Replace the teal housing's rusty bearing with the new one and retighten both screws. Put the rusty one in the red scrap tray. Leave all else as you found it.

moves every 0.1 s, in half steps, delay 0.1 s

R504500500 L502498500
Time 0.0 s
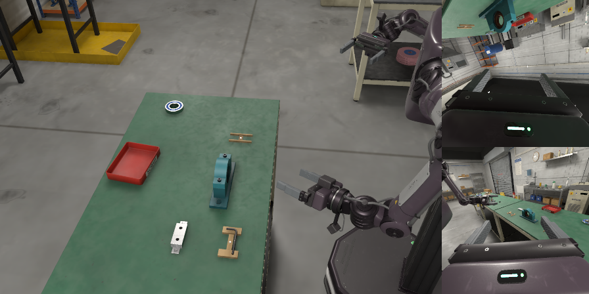C541 R609694585427507432432501573110e725709598 L535714458425507566436466431110e606638401

R504494500 L502494500
R502482500e500484500 L504482502e500484500
R502468502e500466500 L504466502e498468500
R504456502e500458500 L502454500e500456500
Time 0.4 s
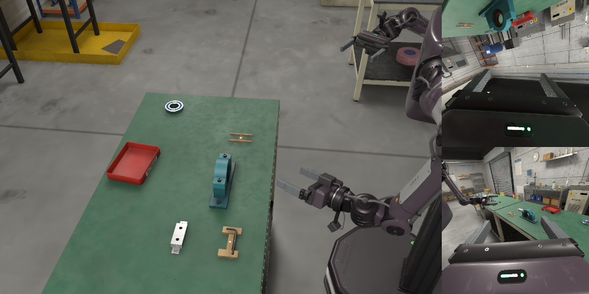C541 R609691584427507432432502573110e725708598 L535711458425507566436466431110e607637401

R504446500e498460502 L502446500e506450501
R504452500e498460502 L504450500e504454502
R504458500e500460500 L504456500e500458500
R502460500e500460500 L504460502e500462500
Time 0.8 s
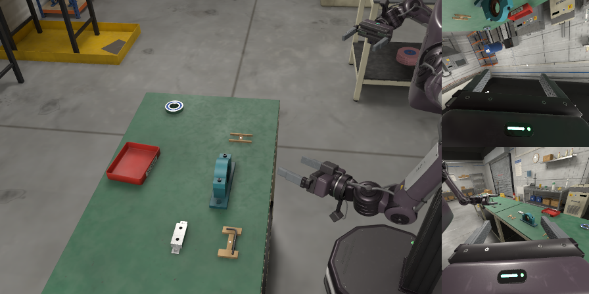C541 R610680585427507432432502573110e725699598 L535700458425507566436466431110e607626401

R502462500e500460500 L502462500e498464500
R502464502e500460500 L502462500e498464500
R504466502e502460498 L502464500e496466498
R504476500e504464496 L504476500e494476499
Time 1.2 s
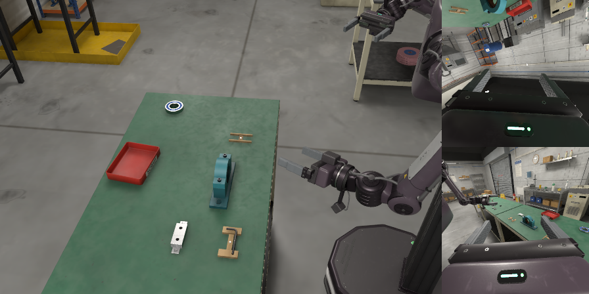C541 R609672585427507432432502573110e725690598 L535692458425507566436466431110e607617401

L504490500
hold
hold
hold
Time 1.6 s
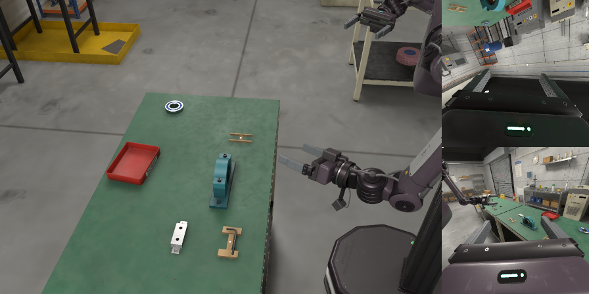C541 R609670584427507432432502573110e725685598 L535690457425507566436466431110e606615401

hold
B500501500
B502505503
B504513506
B506522510
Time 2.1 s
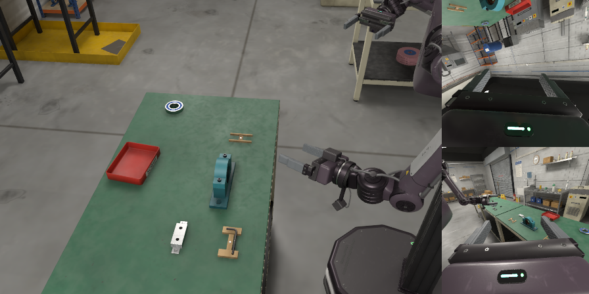C541 R609670584427507432432502573110e725685598 L535690456425507566436466431110e606614400

R495498492 B508529513
L495504490 B510536517
B512542520
B513548522
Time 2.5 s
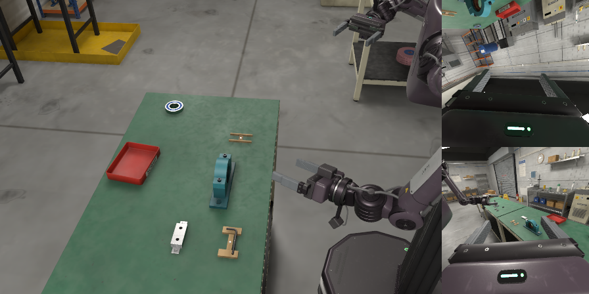C541 R595670570431507428428502570110e713685590 L528690439422507562440466428110e602615388

B514552524
B515555525
B516556527
B516557527
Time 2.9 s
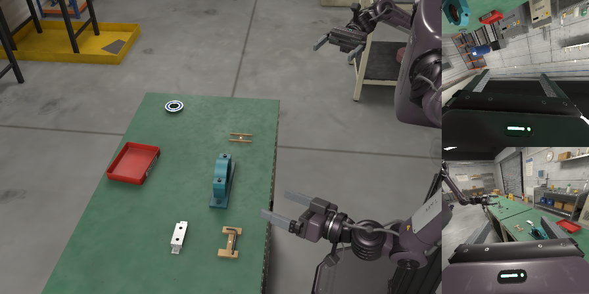C541 R575670545436507423423502564110e691685575 L517690410417507556445466424110e596614366

B515557527
B515557526
B514554525
B514550523
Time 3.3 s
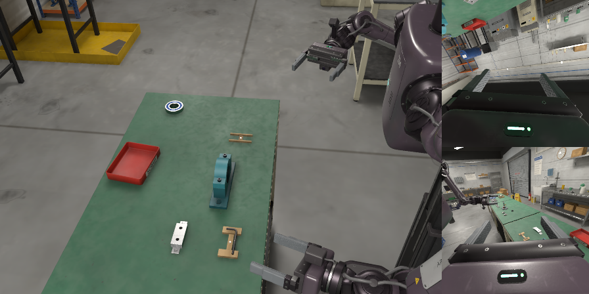C541 R555670517443507418418502557110e668685557 L509690377413507549452466419110e591614340

B513545521
B511539519
B509533516
B507526512
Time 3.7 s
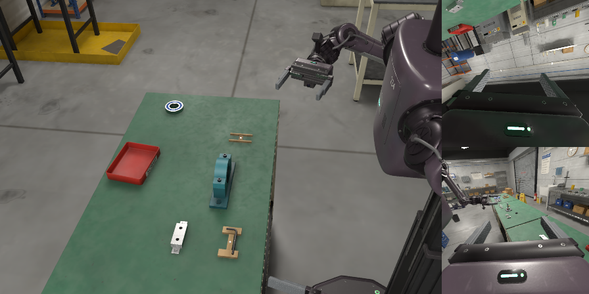C541 R541670494448507415415502552110e651685541 L505690352410507543457466416110e589614319

B505518508
B503510505
hold
hold
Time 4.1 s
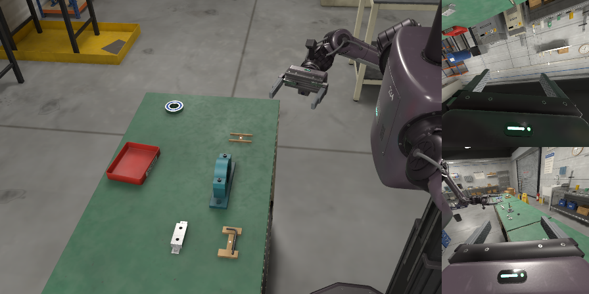C541 R537670486450507414413502550110e645685534 L504690343409507541459466415110e588614311

hold
hold
hold
L499512512507500489460
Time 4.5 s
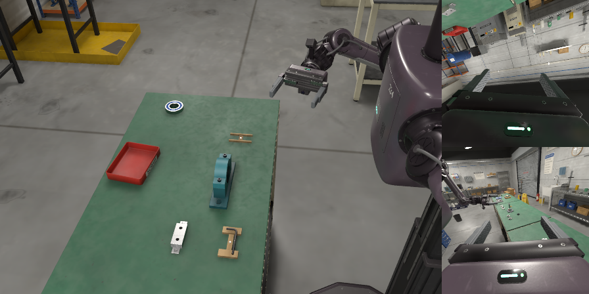C541 R538670487450507414413502550110e645685534 L504690344409507541459466415110e588614311

L497524534516500478460
L495540561527500461460
L493558583537498446500
L491568599542494436500
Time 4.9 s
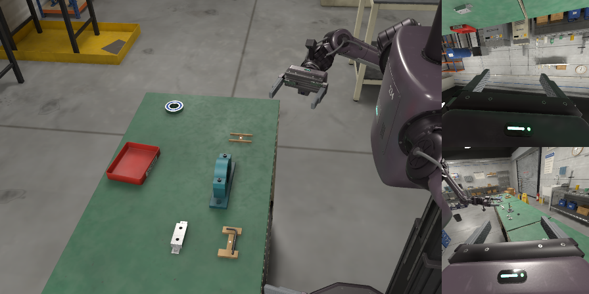C541 R537670486450507414413501550110e644685534 L502697353412520543454490412103e588614311

R502500504 L490574607544490428460
L492578607542484426460
L493578605540478426460
L493576603535472425460
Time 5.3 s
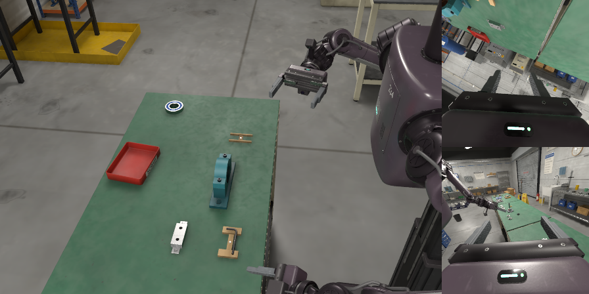C541 R537670487450507414413502550110e644685534 L499715377427549547473542413056e583620309

L495576603531468423467
L495576605527464425500
L495576605521458426500
L495574603515454426500e391612562
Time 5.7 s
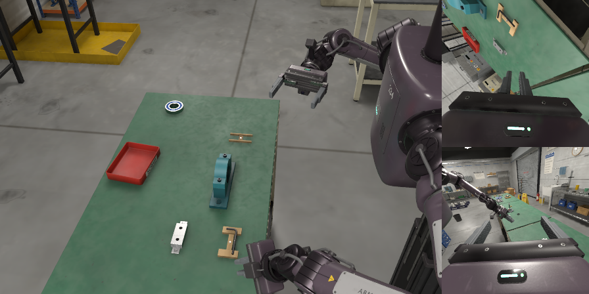C541 R537670487450507414413502550110e644685534 L497732401450574546525563427016e569641310

L497574603511452427500e385602587
L497574605505448427500
L499570602500446430500
L501564596496448438500
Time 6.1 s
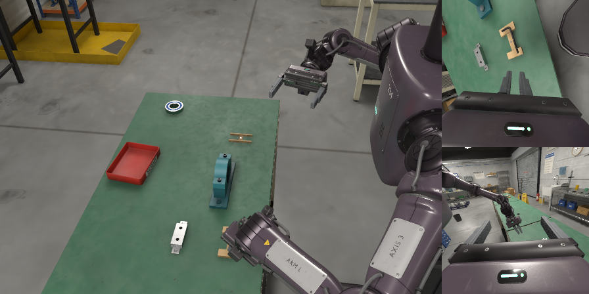C541 R537670487450507414414502550110e645685534 L495749424480590539579538452016e545664329

L502556584493452446500
L504540562492464459500
L504524540494478474500
L503512516497488488500
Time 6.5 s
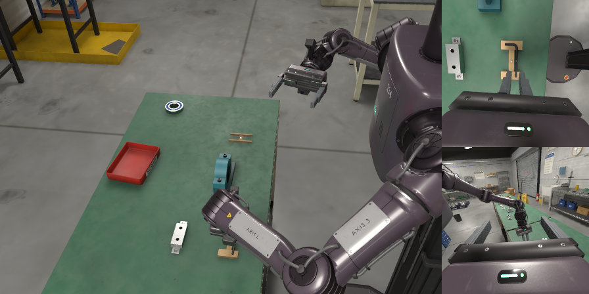C541 R537670488450507414413502550110e645685533 L494760441504595531598503479016e531676356

L502502502
hold
hold
hold
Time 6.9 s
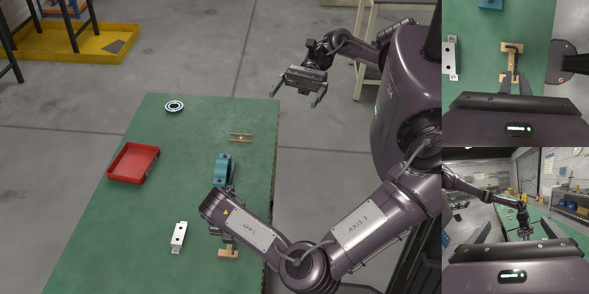C541 R538670487450507414413502550110e645685533 L495761442506595531599500483016e530677360

hold
hold
L504498498
L504498498
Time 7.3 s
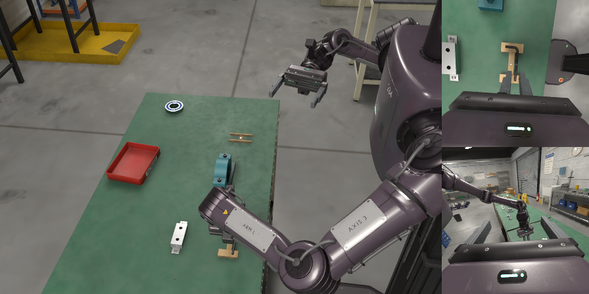C541 R537670488450507414413502550110e645685533 L494761442505595531598500483016e530677360

hold
hold
L502508502
L504520504
L507532507
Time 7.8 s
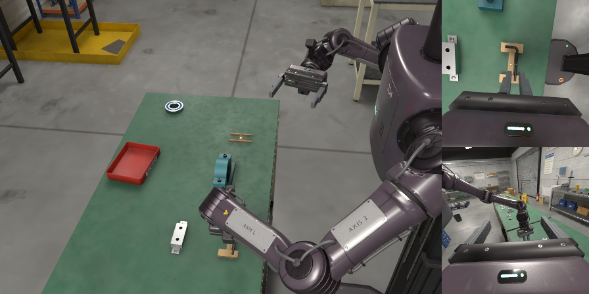C541 R537670487450507414413502550110e645685533 L495761442505595531598500483016e530677360

L505538510
L505534508
L503526506
L502518504
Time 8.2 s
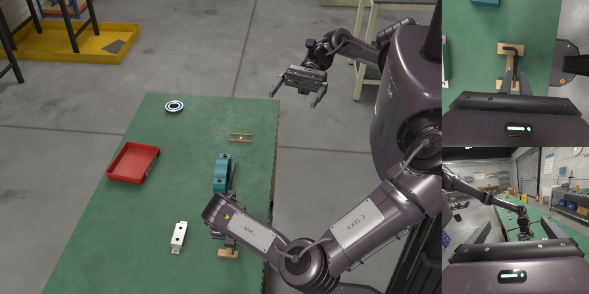C541 R537670487450507414413502550110e645685533 L495769444506595531598500483016e531680364

L504510502500500500484
hold
L502500498
hold
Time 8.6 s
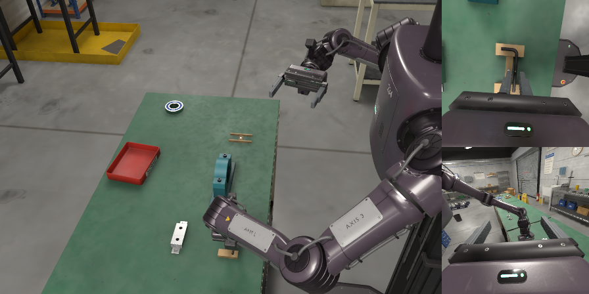C541 R537670487450507414413502550110e645685533 L496772445506595531598500483016e531681366

hold
hold
hold
hold
R500500496499500494460 L502488498
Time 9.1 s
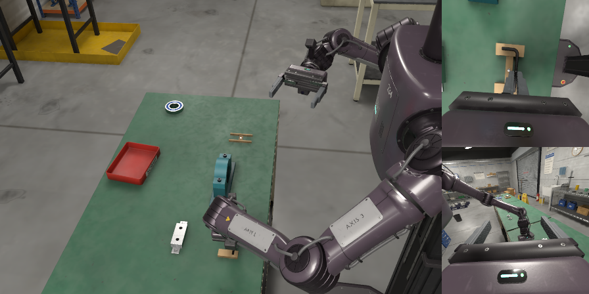C541 R537670487450507414413502550110e645685533 L496772445506595531598500483006e531681366

R498504496501500488460 L502476498
R496508496500500480460 L502460500500496500500
R491512495499500472500 L502448504504492498500
R490516495501500464460 L503440510509478489500
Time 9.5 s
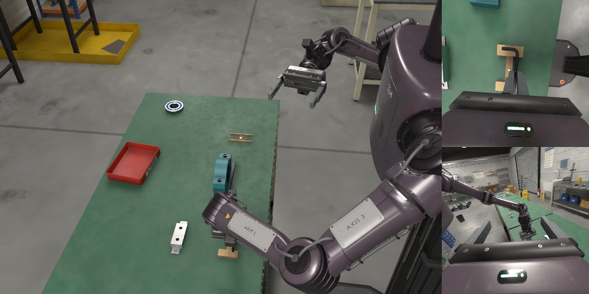C541 R536671487451512414414510550105e643684536 L496767445505595531599500484006e531680364

R486518495502502456460 L506436518514460483500
R483520493503504449460 L509438529520440472500e514506477
R483522493503506447460 L511442535525428464500
R484522495503508445464 L511440537528424457500
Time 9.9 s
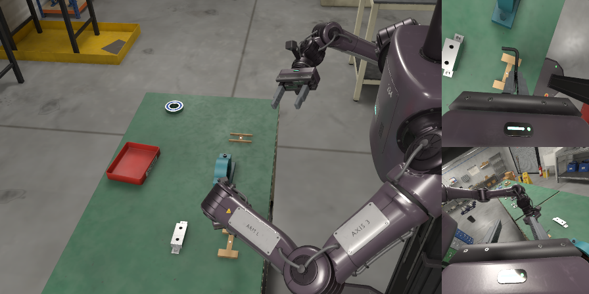C541 R533676486457528414422537551055e634681546 L497754450506590542598487514006e533680359

R484522495505510445500 L511440537530424451500
R484524495505512447500 L512440539529426445500
R483522493507514449500 L511442537529432441500
R481522494508516453500 L509446533527442443500
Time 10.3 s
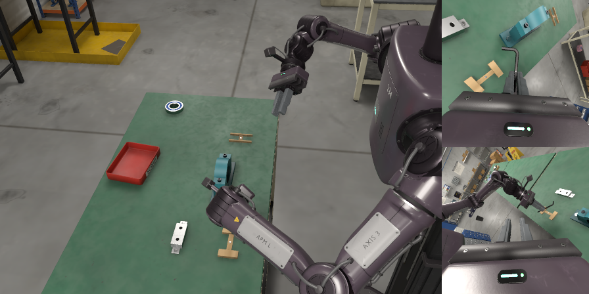C541 R528681486466547418448563558019e622671557 L499741458506576564564448556006e540686355

R480524496508516457500e434454528 L507454528524452450500
R474530496509516461500e423484511 L506464520518462460500
R467534493507516465500e417504497 L505474514514476473500
R459538490507514467500e415508492 L505486508507488485500
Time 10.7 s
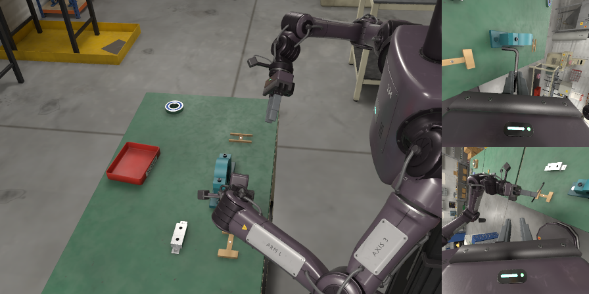C541 R523687485476562425479572566019e607662564 L500730465505561579515421560006e547692356

R453542488507514471500e412506486 L504494502501496494500
R447544487510514475500e416506481
R445546487510512477500e416502477
R445548487510512477500e419496475 L502500496
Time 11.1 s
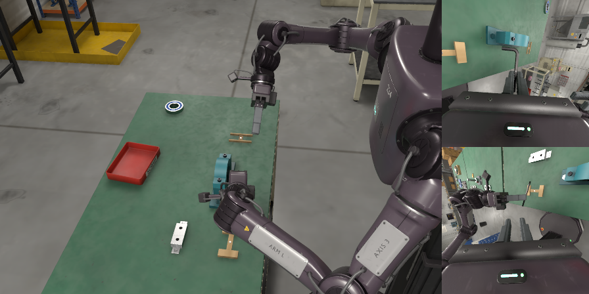C541 R512697483483571431503570571019e589663561 L500729467505558581506419558006e548693356

R444550485508514477500e421490471
R448550485508514479500e427486470
R452550484509512483500e433484470
R458548482509510485500e441484469
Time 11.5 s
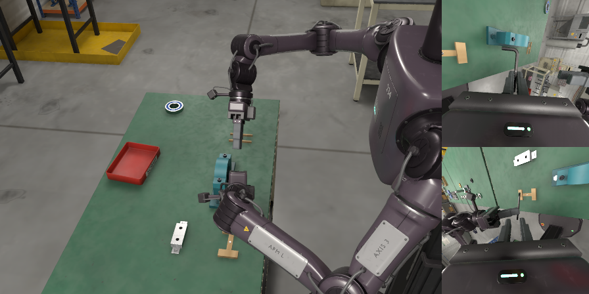C541 R499708481490577437523563574019e572661555 L500729466505559581506419558006e548693356

R466546479507510489500e447484471
R476542478505508493500e459492474
R486534481504504496500
R495524484
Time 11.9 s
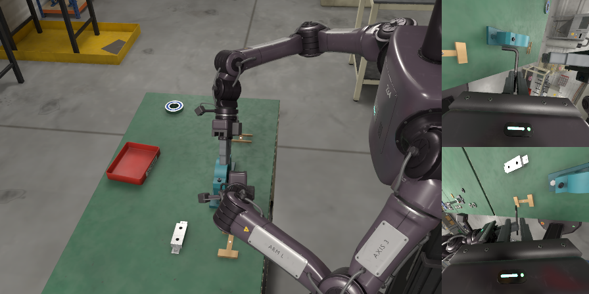C541 R490719477493581442534557575019e561658550 L500729466505559581506419558006e548693356

R499516486
R503510492
R504504496
hold
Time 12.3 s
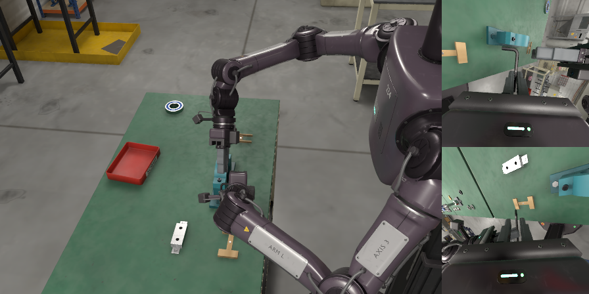C541 R489724474494582442534556575019e559660547 L500729466505559581506419558006e548693356

hold
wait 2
R504496500
R506496499
hold
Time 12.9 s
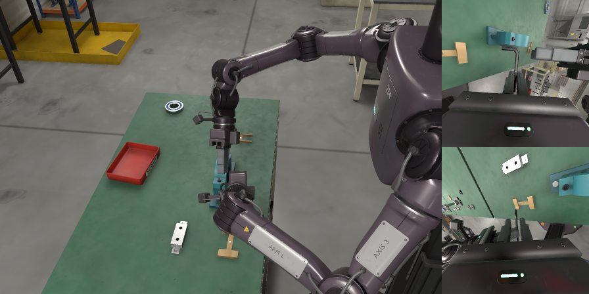C541 R489723474494582442534556575019e560660547 L500729466505559581506419558006e548693356

hold
R502506496498502498500
R501514490
R501522484498502498500
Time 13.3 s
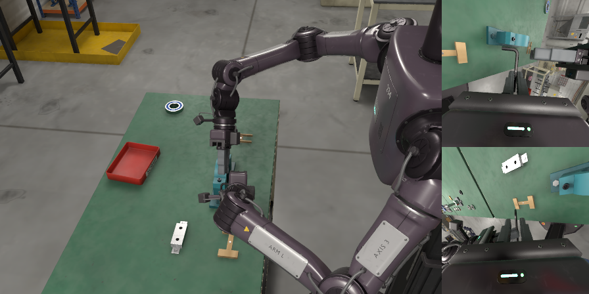C541 R489725473494581442536556575019e560660547 L500729466505559581506419558006e548693356

R500528480
R502528480
R502524482
R501516486
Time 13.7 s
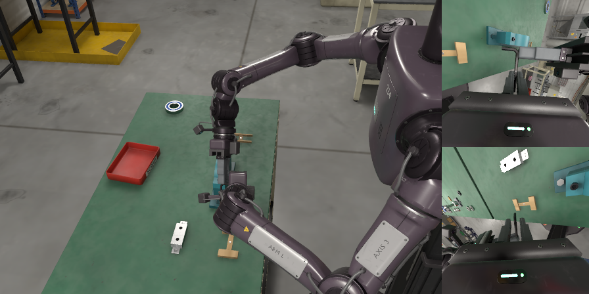C541 R489731469494581441536557574019e559663545 L500729466505559581506419558006e548693356

R501510490500500500482
hold
hold
hold
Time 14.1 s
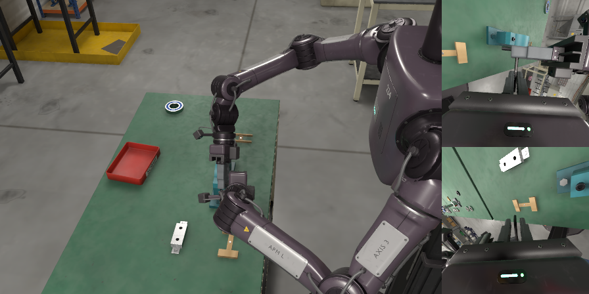C541 R489733468494581441536557574019e558665543 L500729466505559581506419558006e548693356

hold
hold
L502498500500500500512
hold
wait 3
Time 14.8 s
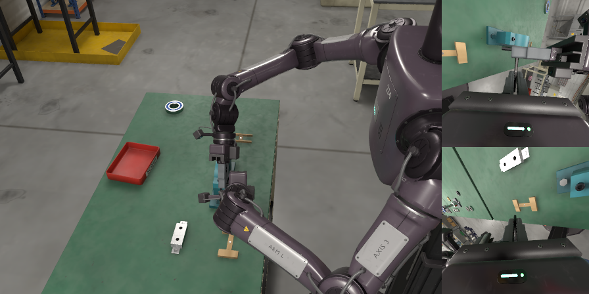C541 R489733468494581441536557574005e558665543 L500729466505559581506419558006e548693356

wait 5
L504498498
hold
hold
hold
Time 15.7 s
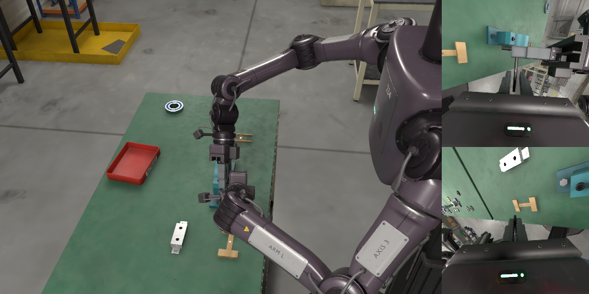C541 R489733468494581441536557574005e558665543 L500729466505559581506419558018e548693356

L503488484
L501472464
L499454440
R504498500500502500500 L499446424
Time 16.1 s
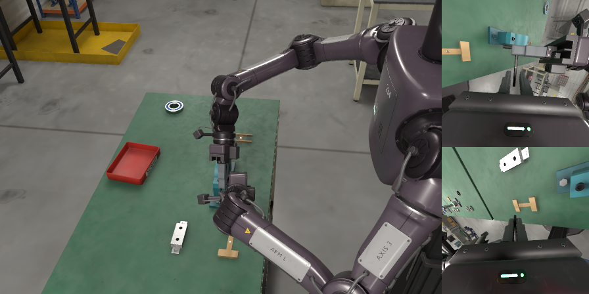C541 R489733468494581441536557574005e558665543 L500725461505559581506419558018e549691353

R504496504502508496500 L500454434
R503494510503514490500 L500468454
R500494518504530480500 L500484478
R498498524507546469500 L502494496
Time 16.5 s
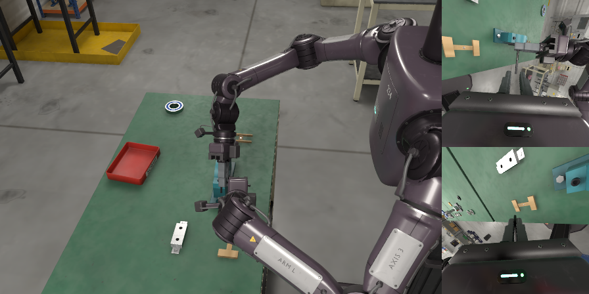C541 R489732469494582443546553571005e558664543 L500716448505558581506419558018e551687344

R499504528512562459500
R497506528514576453500
R497508528516582454500
R497510528516584456500e479486486
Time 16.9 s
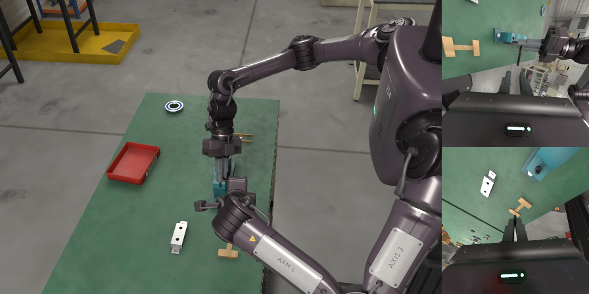C541 R487733475495588454589526539005e557665542 L500716448505559581506419558018e551686343

R496510526516588458500e475470490
R497508528517590462500e473466490
R497510530517590466500e477470488
R497510530517592470500e477470486
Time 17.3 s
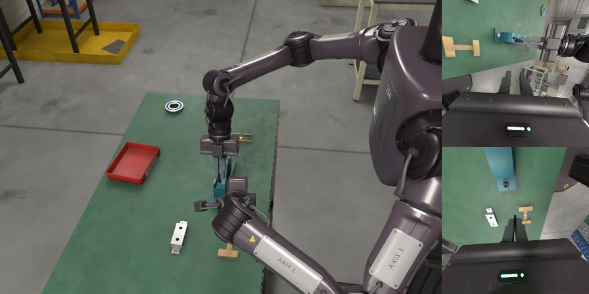C541 R486736482496595469596495474005e552660540 L500716448505559581506419558018e551686343

R497508528518592474500e478474484
R497508528518592478500e476478480
R499508530518594482500e476476480
R497506528519594484500e478472478
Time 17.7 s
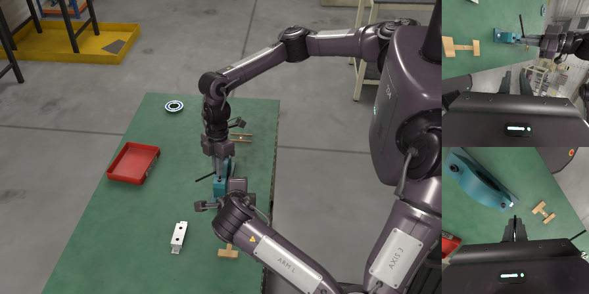C541 R485738488498599484554488417005e548655537 L500716448505559581506419558018e551686343

R496506526517586488500e480480476
R498506522515574493500e482486476
R502504518512556497500e484486481
R501500512508536499500e487484485
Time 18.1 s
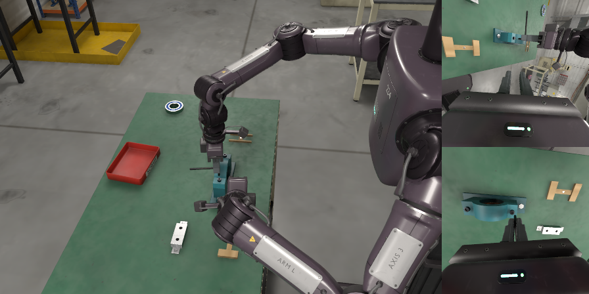C541 R484740494500600498495498400005e544650533 L499716448505559581506419558018e551686343

R503500506504518500500e491490489
hold
hold
hold
R504512500486500501500
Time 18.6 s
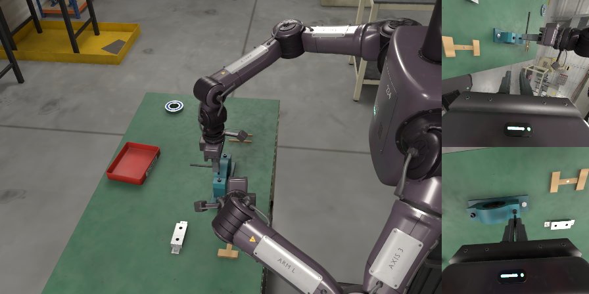C541 R484740495500600500483500402005e543647532 L500716448505559581506419558018e551686343

R506524501474500504500
R507522505472500507500
R503514506472500507500
R502510504474500504500
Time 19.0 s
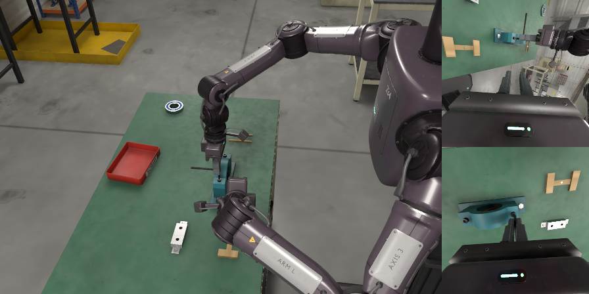C541 R484744495498599486483486403005e547651538 L499716448505559581506419558018e551686343

R502508502478500504500
R504508500488500503500
R504506500
R504506498
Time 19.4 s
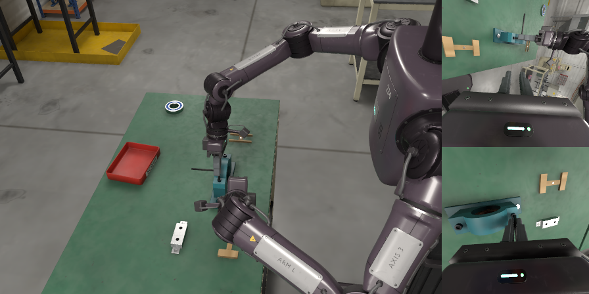C541 R484746496495595471483470406005e552654543 L500716448505559581506419558018e551686343

hold
hold
R504504498
R504502500
R504502502 L502498500
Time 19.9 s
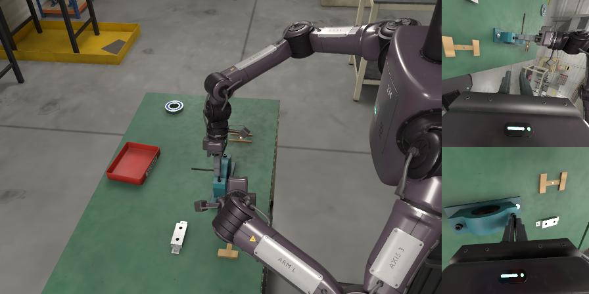C541 R484746496495595471483470406005e552654543 L500716448505559581506419558018e551686343

R505502506
R505502508
R505502506504500500500
R504500500518500496500
